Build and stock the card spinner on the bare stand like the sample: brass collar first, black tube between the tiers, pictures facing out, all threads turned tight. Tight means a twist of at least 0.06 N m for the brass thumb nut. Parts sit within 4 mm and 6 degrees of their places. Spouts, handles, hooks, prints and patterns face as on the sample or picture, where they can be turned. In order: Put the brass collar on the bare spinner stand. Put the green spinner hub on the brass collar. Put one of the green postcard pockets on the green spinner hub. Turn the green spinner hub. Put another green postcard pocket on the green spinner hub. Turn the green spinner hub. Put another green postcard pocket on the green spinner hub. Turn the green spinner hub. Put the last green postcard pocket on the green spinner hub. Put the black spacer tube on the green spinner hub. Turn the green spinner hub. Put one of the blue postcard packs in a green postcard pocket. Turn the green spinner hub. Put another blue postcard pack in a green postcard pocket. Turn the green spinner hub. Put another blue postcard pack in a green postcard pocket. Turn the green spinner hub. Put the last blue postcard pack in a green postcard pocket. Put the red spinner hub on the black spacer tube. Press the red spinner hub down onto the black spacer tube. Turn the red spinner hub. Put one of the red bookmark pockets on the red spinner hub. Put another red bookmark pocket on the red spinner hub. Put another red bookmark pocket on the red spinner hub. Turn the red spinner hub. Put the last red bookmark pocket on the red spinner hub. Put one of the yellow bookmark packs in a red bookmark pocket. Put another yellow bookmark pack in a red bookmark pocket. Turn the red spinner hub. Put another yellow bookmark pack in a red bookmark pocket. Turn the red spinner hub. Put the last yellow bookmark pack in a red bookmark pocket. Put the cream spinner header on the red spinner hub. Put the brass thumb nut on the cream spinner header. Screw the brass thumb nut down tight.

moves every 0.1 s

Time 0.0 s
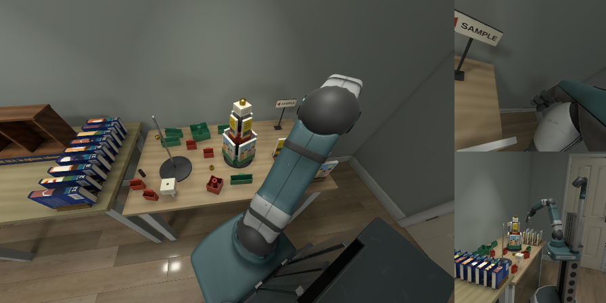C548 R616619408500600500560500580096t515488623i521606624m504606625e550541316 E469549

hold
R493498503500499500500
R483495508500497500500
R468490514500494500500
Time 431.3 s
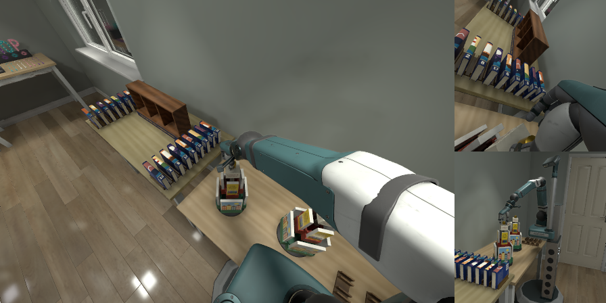C550 R502622343500600500459500591025t516518625i515573626m506544574e550531246 E537550

R494500513
R498500514500501500500t499504500
R503500514500502500500t497503499
R508500512500503500500
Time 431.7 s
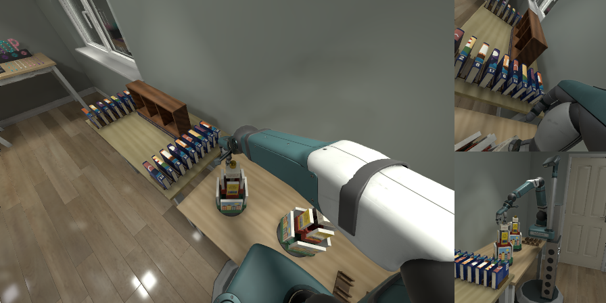C550 R500622348500600500460500591021t519523624i515573626m506544574e548532251 E537550

R512500509500503500500t495500499
R514500505500503500500t495497500
R515501500500503500500t496495501
R516501496500503500500t497494501
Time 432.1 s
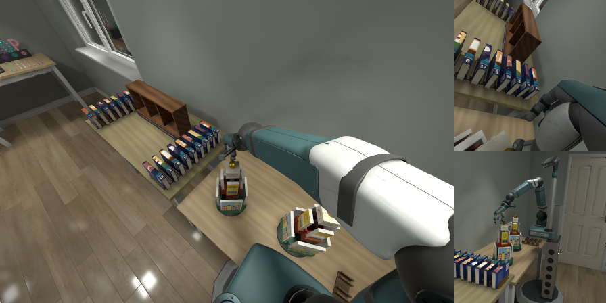C550 R505622351500600500464500593018t513525623i515573626m506544574e549532251 E537550

R514501492t499493501
R511501488
R507501487t502495501
R503500486
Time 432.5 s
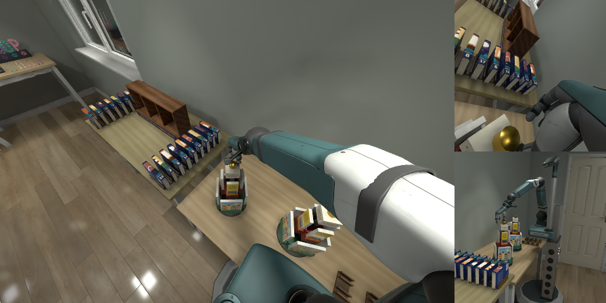C550 R510623347500600500465500594024t512519624i515573626m506544574e550531247 E537550

R498500487500499500500t503499500
R493500488500497500500t502502500
R489500490500496500500
R486500494500496500500t501503500
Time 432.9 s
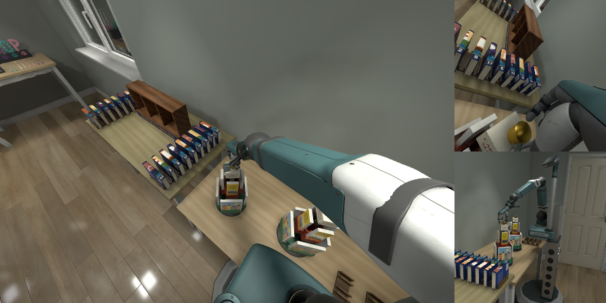C550 R507623342500600500462500593025t515519625i515573626m506544574e551531244 E537550

R485499498500497500500
R485500502500497500500t501503499
R487500506
R490500511
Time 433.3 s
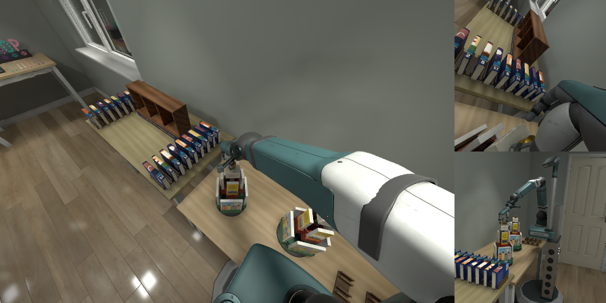C550 R502623343500600500458500591025t516519624i515573626m506544574e550531246 E537550

R493500513t499504499
R498500514500501500500
R503500514500502500500t497503500
R508500512500503500500
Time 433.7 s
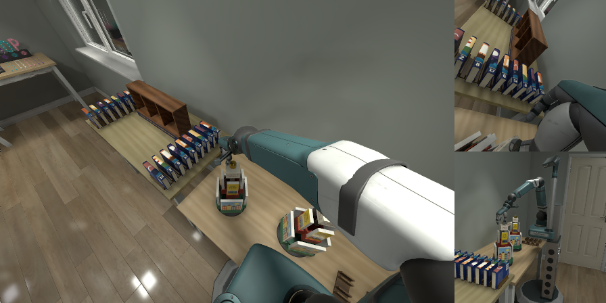C550 R501623348500600500460500591020t518523624i515573626m506544574e548532251 E537550

R512500509500503500500t495499500
R514500505500503500500
R515501501500503500500t496495501
R515501496t498494501
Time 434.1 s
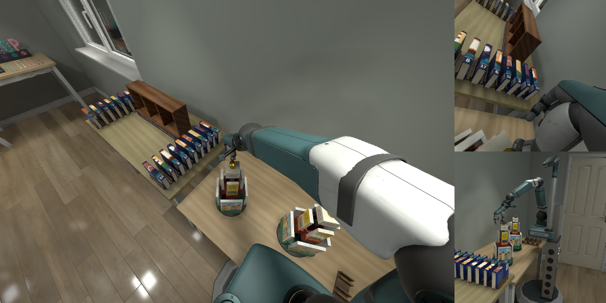C550 R505623351500600500464500593018t514525624i515573626m506544574e548532251 E537550

R514501492500502500500t499493501
R511501488t500494501
R508501486t502494501
R503500486500499500500
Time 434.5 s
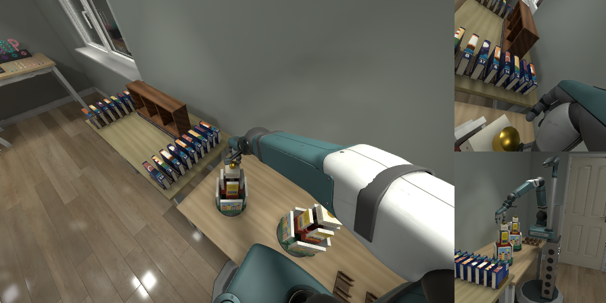C550 R509623347500600500466500594024t512519625i515573626m506544574e550531247 E537550

R498500487500498500500t503498500
R493500488500497500500t502502500
R489500490500497500500
R487500494500497500500
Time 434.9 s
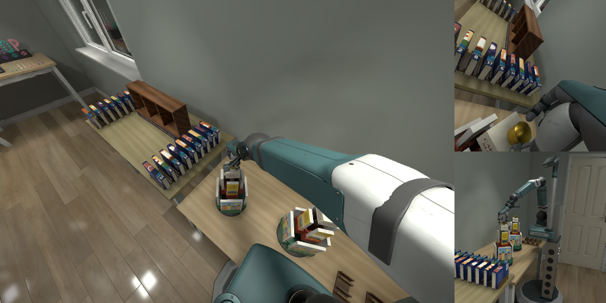C550 R507623342500600500462500593025t515518625i515573626m506544574e551531244 E537550

R485500498500497500500t501502499
R485500503500497500500
R486500506500498500500t501503499
R490500510t500504500
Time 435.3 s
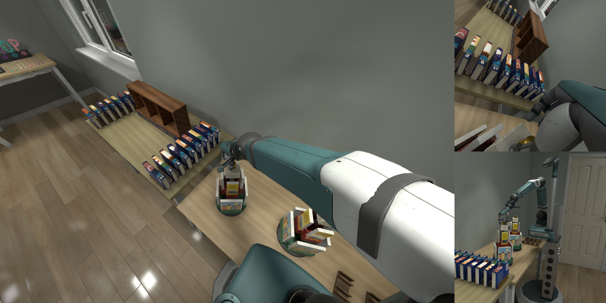C550 R502623343500600500459500591025t516518624i515573626m506544574e550531246 E537550

R494500513
R498500514500501500500t498504500
R503500514500502500500
R508500512500502500500t496502499
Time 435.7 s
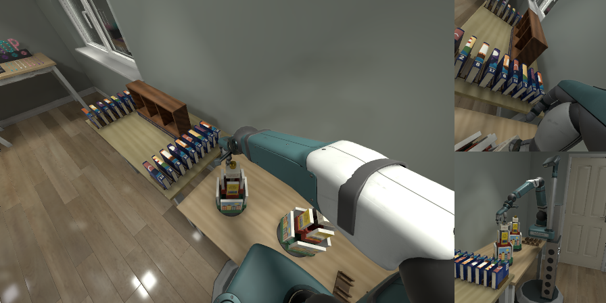C550 R501623348500600500460500592020t518523624i515573626m506544574e548532251 E537550

R512500509500503500500t495500500
R514500505500503500500t495497500
R515501501500503500500t496495500
R515501496500503500500t498494500
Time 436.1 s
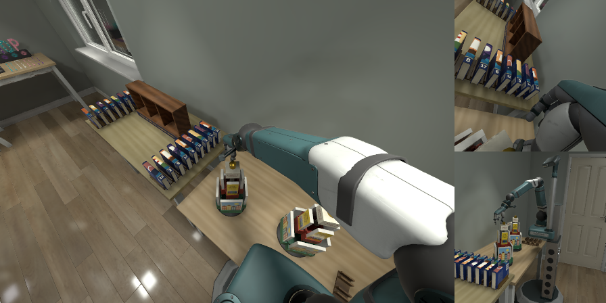C550 R505623351500600500464500593018t513525624i515573626m506544574e548532251 E537550

R514500493t499494501
R511500489t501494501
R507500487t502495501
R503500486t503497500
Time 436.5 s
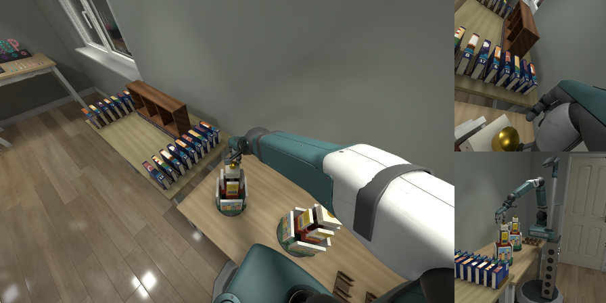C550 R509623347500600500465500594024t512519624i515573626m506544574e550531247 E537550

R498500486500499500500
R493500488500497500500t502500500
R491500490500497500500t501502500
R495500491t501503500
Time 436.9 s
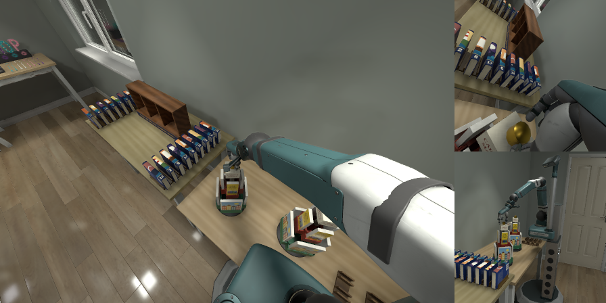C550 R507623342500600500462500593025t515518624i515573626m506544574e551531244 E537550

R499500492
hold
hold
hold
